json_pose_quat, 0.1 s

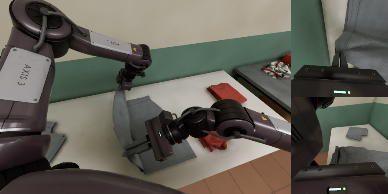R 217 88 287, -45 80 -41, 87 49 0, 6. L 553 286 183, 6 52 -85, -82 -46 -34, 3. Base. Head 14 49. Camera 132 19 645, 64 16 -75, 25 -97 0
{"right": {"position": [0.217, 0.088, 0.287], "rotation": [0.471, -0.423, -0.724, -0.275], "gripper": 0.006}, "left": {"position": [0.553, 0.286, 0.183], "rotation": [0.253, -0.849, 0.453, 0.098], "gripper": 0.003}, "base": [0.000, 0.000, 0.000], "head": [0.250, 0.849]}

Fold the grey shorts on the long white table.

{"right": {"gripper": 0.007}, "left": {"rotation": [0.254, -0.849, 0.453, 0.098], "gripper": 0.001}}
